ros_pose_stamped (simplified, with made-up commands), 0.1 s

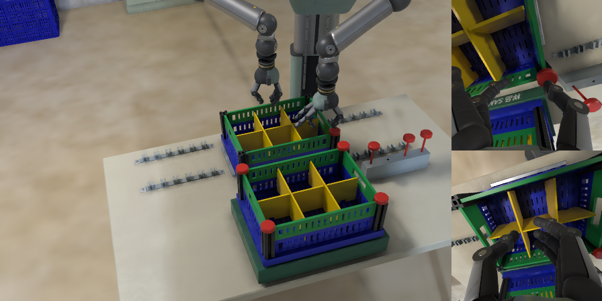R 469 -219 235, 0 1 -100, -17 99 1, 24, tips 0 -22 145, 23 20 147, 0 20 147, -23 19 147. L 564 -6 191, 0 2 -100, 4 100 2, 57, tips 0 38 146, 23 -102 129, 0 -37 147, -23 -101 130. Base. Camera 2026 -185 1314, -75 -10 -65, -8 99 -6
right_pose: {position: {x: 0.4688, y: -0.2189, z: 0.2353}, orientation: {x: 0.086, y: -0.996, z: -0.003, w: 0.001}}
right_gripper: {position: 0.0236}
right_thumb: {thumb_x: 0.0000, thumb_y: -0.0218, thumb_z: 0.1446}
right_index: {index_x: 0.0230, index_y: 0.0201, index_z: 0.1467}
right_middle: {middle_x: 0.0000, middle_y: 0.0195, middle_z: 0.1465}
right_ring: {ring_x: -0.0230, ring_y: 0.0195, ring_z: 0.1468}
left_pose: {position: {x: 0.5644, y: -0.0064, z: 0.1906}, orientation: {x: 0.019, y: 1.000, z: 0.008, w: 0.002}}
left_gripper: {position: 0.0573}
left_thumb: {thumb_x: 0.0000, thumb_y: 0.0379, thumb_z: 0.1456}
left_index: {index_x: 0.0230, index_y: -0.1022, index_z: 0.1293}
left_middle: {middle_x: 0.0000, middle_y: -0.0370, middle_z: 0.1469}
left_ring: {ring_x: -0.0230, ring_y: -0.1014, ring_z: 0.1304}
base: {forward: 0.0000, left: 0.0000, turn_left: 0.000}

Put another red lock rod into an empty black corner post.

right_pose: {position: {x: 0.4672, y: -0.2192, z: 0.2359}, orientation: {x: 0.086, y: -0.996, z: -0.003, w: 0.000}}
right_gripper: {position: 0.0240}
right_thumb: {thumb_x: 0.0000, thumb_y: -0.0218, thumb_z: 0.1447}
right_index: {index_x: 0.0230, index_y: 0.0205, index_z: 0.1463}
right_middle: {middle_x: 0.0000, middle_y: 0.0194, middle_z: 0.1461}
right_ring: {ring_x: -0.0230, ring_y: 0.0194, ring_z: 0.1465}
left_pose: {position: {x: 0.5626, y: -0.0072, z: 0.1926}, orientation: {x: 0.019, y: 1.000, z: 0.005, w: 0.003}}
left_gripper: {position: 0.0568}
left_thumb: {thumb_x: 0.0000, thumb_y: 0.0380, thumb_z: 0.1453}
left_index: {index_x: 0.0230, index_y: -0.1018, index_z: 0.1298}
left_middle: {middle_x: 0.0000, middle_y: -0.0369, middle_z: 0.1470}
left_ring: {ring_x: -0.0230, ring_y: -0.1027, ring_z: 0.1295}
base: {forward: -0.0001, left: 0.0000, turn_left: 0.000}
